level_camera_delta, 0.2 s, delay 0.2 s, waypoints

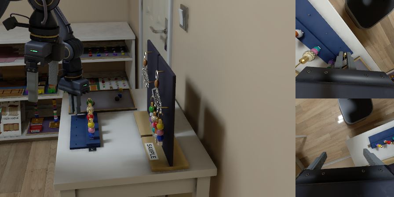R -251 326 855, -12 99 0, 14 2 99, 110. L -258 557 1240, 0 100 1, -81 0 58, 11. Base. Camera 594, 0 38 92, 100 0 0

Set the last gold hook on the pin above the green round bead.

R500500500 L511441500500529501489 B499500500
